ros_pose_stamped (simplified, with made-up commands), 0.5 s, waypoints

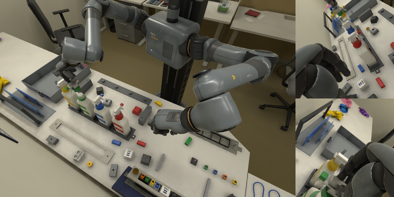R 643 -121 308, 0 -1 -100, 19 -98 1, 7, tips 17 36 123, 25 60 125, 6 59 124, -14 43 56. L 552 358 330, 1 -1 -100, -36 93 -2, 36, tips 17 -21 124, 26 -73 125, 6 -73 124, -13 -40 66. Base. Camera 755 463 794, -45 -41 -79, -67 74 0
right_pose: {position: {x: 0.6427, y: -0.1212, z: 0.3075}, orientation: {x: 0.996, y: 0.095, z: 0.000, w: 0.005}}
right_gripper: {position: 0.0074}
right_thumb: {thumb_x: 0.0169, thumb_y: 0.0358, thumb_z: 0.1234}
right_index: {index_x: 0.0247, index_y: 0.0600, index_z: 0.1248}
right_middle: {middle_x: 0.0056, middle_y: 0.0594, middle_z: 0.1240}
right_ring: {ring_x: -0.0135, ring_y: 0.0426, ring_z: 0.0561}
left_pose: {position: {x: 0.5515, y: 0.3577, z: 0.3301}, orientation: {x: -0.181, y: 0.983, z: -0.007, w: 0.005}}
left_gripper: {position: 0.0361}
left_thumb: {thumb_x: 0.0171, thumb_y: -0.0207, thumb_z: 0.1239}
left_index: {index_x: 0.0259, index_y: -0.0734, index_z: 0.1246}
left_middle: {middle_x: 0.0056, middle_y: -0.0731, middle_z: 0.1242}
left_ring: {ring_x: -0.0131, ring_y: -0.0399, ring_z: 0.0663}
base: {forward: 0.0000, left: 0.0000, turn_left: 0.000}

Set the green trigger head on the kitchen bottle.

right_pose: {position: {x: 0.6427, y: -0.1167, z: 0.2898}, orientation: {x: 0.992, y: 0.119, z: 0.009, w: 0.039}}
right_gripper: {position: 0.0000}
right_thumb: {thumb_x: 0.0199, thumb_y: 0.0549, thumb_z: 0.1163}
right_index: {index_x: 0.0237, index_y: 0.0492, index_z: 0.1210}
right_middle: {middle_x: 0.0056, middle_y: 0.0518, middle_z: 0.1206}
right_ring: {ring_x: -0.0135, ring_y: 0.0426, ring_z: 0.0560}
left_gripper: {position: 0.0363}
left_thumb: {thumb_x: 0.0175, thumb_y: -0.0201, thumb_z: 0.1240}
left_index: {index_x: 0.0260, index_y: -0.0734, index_z: 0.1245}
left_middle: {middle_x: 0.0056, middle_y: -0.0732, middle_z: 0.1242}
left_ring: {ring_x: -0.0132, ring_y: -0.0399, ring_z: 0.0664}
